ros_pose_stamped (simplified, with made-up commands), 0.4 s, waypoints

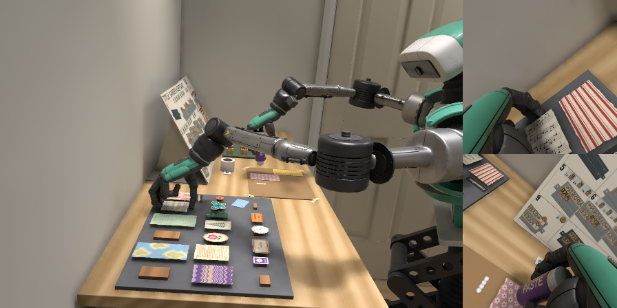R 601 -44 94, -7 -3 -100, 92 39 -7, 24, tips 15 26 124, 23 65 125, 6 64 124, -10 43 56, -22 42 51. L 694 320 24, -1 2 -100, -92 -39 0, 65, tips 15 -7 124, 23 -87 125, 6 -87 125, -10 -40 65, -22 -39 58. Base. Camera 220 1129 440, 36 -89 -28, -92 -39 6
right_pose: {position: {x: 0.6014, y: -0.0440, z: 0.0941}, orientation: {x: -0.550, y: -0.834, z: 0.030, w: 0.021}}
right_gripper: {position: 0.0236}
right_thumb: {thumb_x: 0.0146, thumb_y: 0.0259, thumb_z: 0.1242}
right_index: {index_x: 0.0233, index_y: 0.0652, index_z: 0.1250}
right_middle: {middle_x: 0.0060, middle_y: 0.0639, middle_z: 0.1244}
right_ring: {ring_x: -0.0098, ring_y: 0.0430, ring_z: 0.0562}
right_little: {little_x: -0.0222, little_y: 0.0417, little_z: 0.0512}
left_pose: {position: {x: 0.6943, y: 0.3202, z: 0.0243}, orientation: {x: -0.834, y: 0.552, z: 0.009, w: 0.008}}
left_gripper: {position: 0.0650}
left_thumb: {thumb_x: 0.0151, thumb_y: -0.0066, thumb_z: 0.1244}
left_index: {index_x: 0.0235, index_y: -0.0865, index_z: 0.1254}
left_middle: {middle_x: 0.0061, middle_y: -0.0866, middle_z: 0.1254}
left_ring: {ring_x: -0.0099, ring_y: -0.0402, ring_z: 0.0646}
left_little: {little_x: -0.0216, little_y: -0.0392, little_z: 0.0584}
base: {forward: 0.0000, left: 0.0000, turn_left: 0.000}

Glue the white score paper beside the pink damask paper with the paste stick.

right_pose: {position: {x: 0.6021, y: -0.0470, z: 0.0948}, orientation: {x: -0.550, y: -0.834, z: 0.030, w: 0.021}}
right_gripper: {position: 0.0089}
right_thumb: {thumb_x: 0.0161, thumb_y: 0.0419, thumb_z: 0.1202}
right_index: {index_x: 0.0219, index_y: 0.0552, index_z: 0.1221}
right_middle: {middle_x: 0.0057, middle_y: 0.0582, middle_z: 0.1226}
right_ring: {ring_x: -0.0099, ring_y: 0.0424, ring_z: 0.0558}
right_little: {little_x: -0.0219, little_y: 0.0418, little_z: 0.0513}
left_pose: {position: {x: 0.6926, y: 0.3182, z: 0.0556}, orientation: {x: -0.834, y: 0.552, z: 0.009, w: 0.008}}
left_gripper: {position: 0.0631}
left_thumb: {thumb_x: 0.0150, thumb_y: -0.0083, thumb_z: 0.1244}
left_index: {index_x: 0.0234, index_y: -0.0858, index_z: 0.1254}
left_middle: {middle_x: 0.0061, middle_y: -0.0866, middle_z: 0.1253}
left_ring: {ring_x: -0.0099, ring_y: -0.0402, ring_z: 0.0645}
left_little: {little_x: -0.0214, little_y: -0.0392, little_z: 0.0583}
